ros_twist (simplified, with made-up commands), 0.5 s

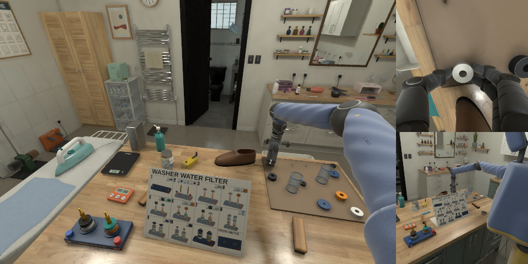R 898 -706 33, 0 0 -100, -79 62 0, 45, tips 0 -34 177, 15 33 178, -15 33 178. Base. Camera 146 -32 785, 83 -22 -51, -25 -97 0

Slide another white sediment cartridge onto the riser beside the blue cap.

twist: {linear: {x: 0.000, y: 0.000, z: 0.000}, angular: {x: 0.00, y: 0.00, z: 0.00}}
gripper: {position: 0.025}
thumb: {thumb_x: 0.000, thumb_y: 0.020, thumb_z: -0.005}
index: {index_x: 0.000, index_y: -0.014, index_z: -0.003}
middle: {middle_x: 0.000, middle_y: -0.012, middle_z: -0.001}
cmd_vel: {linear: {x: 0.000, y: 0.000}, angular: {z: 0.000}}
